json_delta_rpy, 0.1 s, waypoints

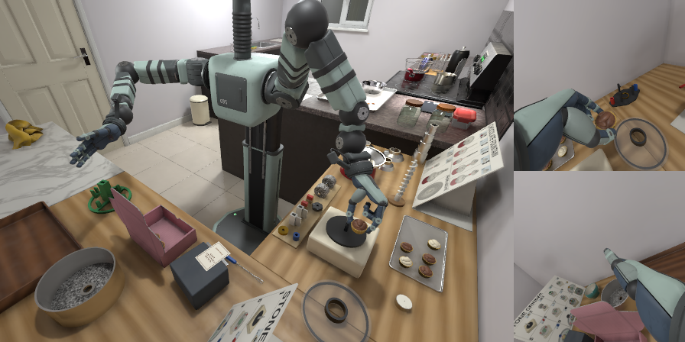R 564 -85 317, 22 97 -11, 97 -23 -11, 24, tips 47 87 62, 22 119 83, 4 128 86, -15 121 82. L 364 563 236, 55 -3 -84, -15 -99 -6, 18, tips 13 -18 104, 12 -60 105, 5 -36 58, -8 -35 51. Base. Camera 809 564 651, -68 -44 -58, -55 83 2

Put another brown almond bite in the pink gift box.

{"right": {"position": {"x": -0.2, "y": 0.6, "z": 0.1}, "thumb": {"thumb_x": 0.0, "thumb_y": -0.6, "thumb_z": 0.8}, "index": {"index_x": 0.3, "index_y": 2.0, "index_z": -2.8}, "middle": {"middle_x": 0.1, "middle_y": 0.0, "middle_z": -0.1}, "ring": {"ring_x": -0.1, "ring_y": 0.0, "ring_z": -0.1}}, "left": {"position": {"x": 61.5, "y": -80.1, "z": -17.4}, "rotation": {"roll": 0.4, "pitch": 1.1, "yaw": -7.9}, "grip": 0.05, "thumb": {"thumb_x": 0.8, "thumb_y": -6.0, "thumb_z": -0.8}, "index": {"index_x": 0.5, "index_y": 5.0, "index_z": -0.8}, "middle": {"middle_x": -0.1, "middle_y": 0.0, "middle_z": 0.6}, "ring": {"ring_x": 0.0, "ring_y": 0.0, "ring_z": -0.1}}, "base": {"forward": 0.2, "left": -0.2, "turn_left": 0.0}}
